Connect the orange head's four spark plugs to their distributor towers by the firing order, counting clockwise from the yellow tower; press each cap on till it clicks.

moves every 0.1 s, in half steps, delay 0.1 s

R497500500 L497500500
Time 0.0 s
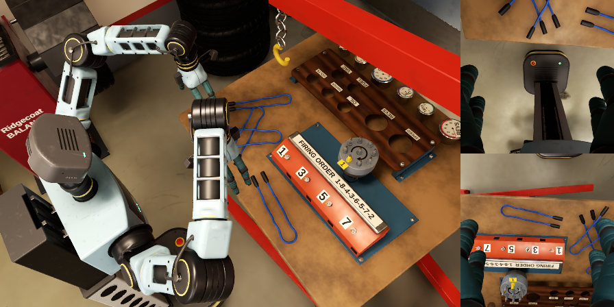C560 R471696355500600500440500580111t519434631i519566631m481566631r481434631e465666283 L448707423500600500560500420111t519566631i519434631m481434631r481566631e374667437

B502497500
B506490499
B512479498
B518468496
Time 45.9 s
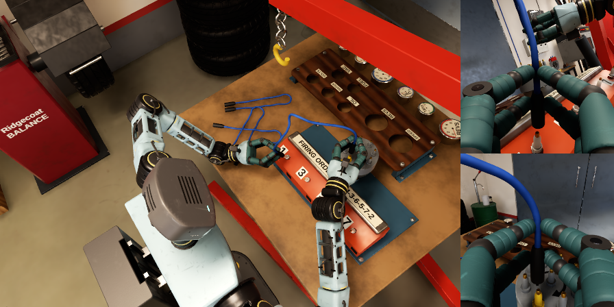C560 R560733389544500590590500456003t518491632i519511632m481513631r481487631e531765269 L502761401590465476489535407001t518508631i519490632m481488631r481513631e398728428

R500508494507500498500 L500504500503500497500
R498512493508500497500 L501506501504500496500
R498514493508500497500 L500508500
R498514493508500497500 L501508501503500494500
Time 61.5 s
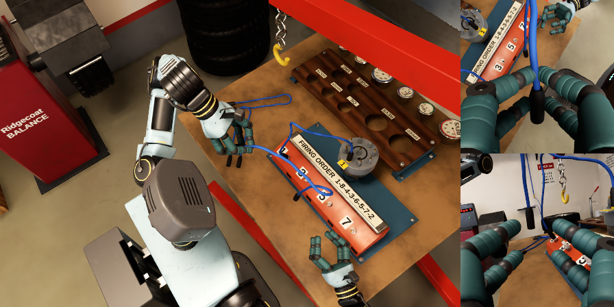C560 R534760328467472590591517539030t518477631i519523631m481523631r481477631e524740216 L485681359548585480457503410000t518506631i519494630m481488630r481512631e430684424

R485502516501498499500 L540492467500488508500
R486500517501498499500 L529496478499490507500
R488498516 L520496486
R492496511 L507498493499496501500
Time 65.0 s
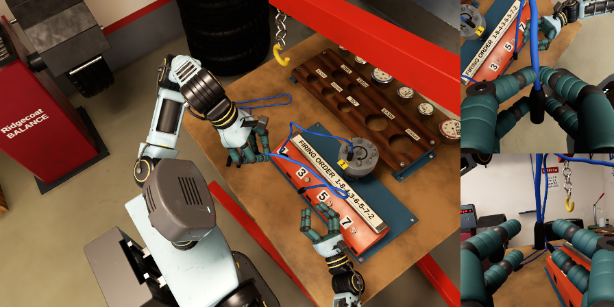C560 R528753348465469588591512541030t518477631i519523631m481523631r481477631e526754227 L493680354544588483464500407000t518506631i519494630m481488630r481512631e440677417

R493494513
hold
hold
hold
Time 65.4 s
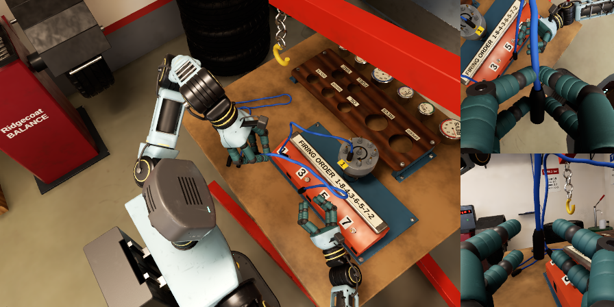C560 R527751351465468588591512541030t518477631i519523631m481523631r481477631e527755230 L493680354544588483464500407000t518506631i519494630m481488630r481512631e440677417

R493494516497500497500
R488488533
R484484543499502496500
R482484541
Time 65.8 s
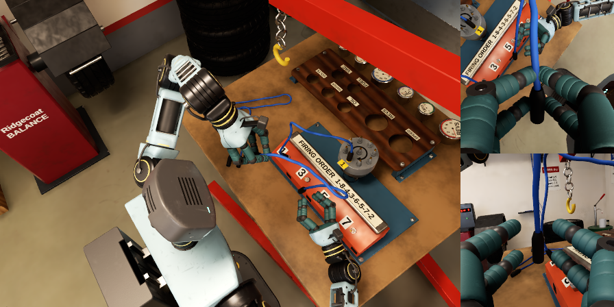C560 R526750355464470588591511541030t518477631i519523631m481523631r481477631e528756232 L493680354544588483464500407000t518506631i519494630m481488630r481512631e440677417

R484488531499500499500
R488490521
hold
hold
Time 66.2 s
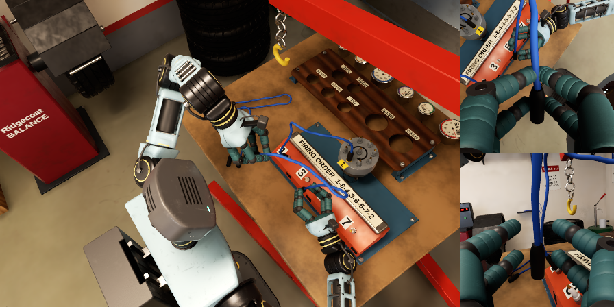C560 R524749360464470589591511540030t518477631i519523631m481523631r481477631e529758236 L493680354544588483464500407000t518506631i519494630m481488630r481512631e440677417

hold
Rt500505500i500496500m500496500r500505500
hold
Rt500505500i500496500m500496500
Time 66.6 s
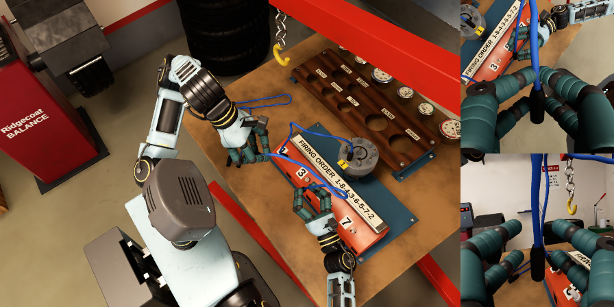C560 R524748360464470589591511540026t518479631i519521631m481522631r481479631e530758237 L493680354544588483464500407000t518506631i519494630m481488630r481512631e440677417

Rt500505500i500496500m500496500r500505500
Rt500505500i500496500m500496500r500505500
Rt500505500i500496500m500496500
Rt500505500i500496500m500496500r500505500
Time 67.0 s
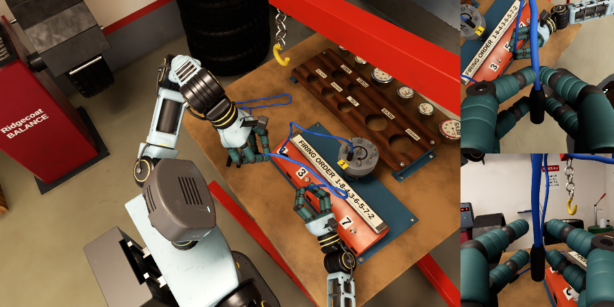C560 R524748360464470589591511540015t518485631i519517631m481517631r481484631e530758237 L493680354544588483464500407000t518506631i519494630m481488630r481512631e440677417

Rt500505500i500496500m500496500r500505500
Rt500505500i500496500m500501500r500499500
Rt500505500i500496501r500499500
Rt500505500i500496501
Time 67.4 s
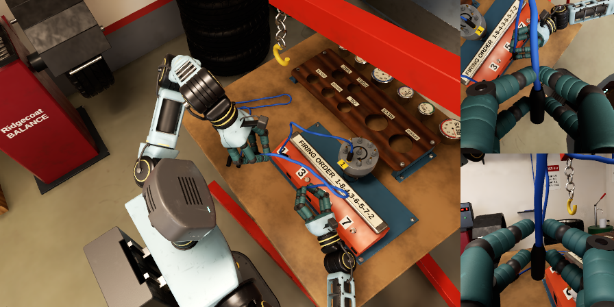C560 R524748360464470589591511540006t518490631i519513631m481517631r481485632e530758237 L493680354544588483464500407000t518506631i519494630m481488630r481512631e440677417

Rt500506500i500495500
Rt500508499i500493499
Rt500504498i500496498m500499499r500502499
Rt500517490i500475487m500478490r500523489
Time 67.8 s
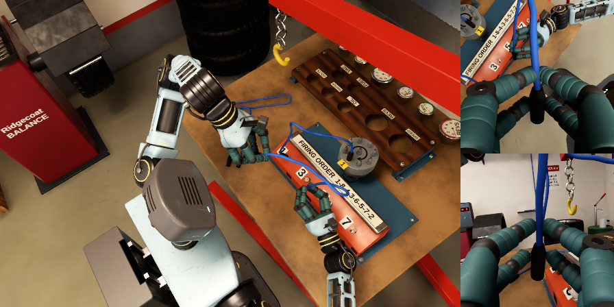C560 R524748360464470589591511540004t518492633i519513633m481517631r481485631e530758237 L493680354544588483464500407000t518506631i519494630m481488630r481512631e440677417

Rt500529480i500458470m500461476r500540474
Rt500537471i500451454m500453461r500546460
Ri500451455m500454462
Rr500544461
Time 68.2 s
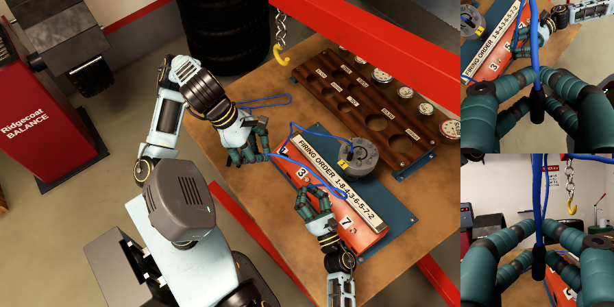C560 R524748360464470589591511540003t518492632i519511632m481514630r481490630e530758237 L493680354544588483464500407000t518506631i519494630m481488630r481512631e440677417

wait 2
R504492510496498499500 L509510506500508497500e496508507
R513482521491494497500 L521522512500516494500
R525472538486490495500e559452537 L539540521498524487500
R533464552481486493500e577428552 L550554529497528480500
